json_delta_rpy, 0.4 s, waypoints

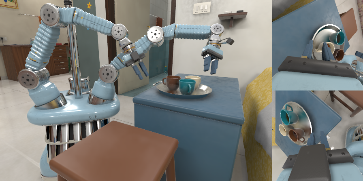R 308 345 618, 25 43 -87, 6 -90 -43, 21. L 344 682 634, 43 -37 -82, -4 -92 40, 33. Camera 1005 134 756, -93 23 -28, 24 97 -1

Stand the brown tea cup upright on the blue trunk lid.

{"right": {"position": {"x": 21.0, "y": -79.5, "z": 15.2}, "rotation": {"roll": -7.7, "pitch": -7.7, "yaw": 14.4}}, "left": {"position": {"x": -25.5, "y": -68.1, "z": 18.3}, "rotation": {"roll": 9.1, "pitch": 1.2, "yaw": 14.1}, "grip": 0.57}}
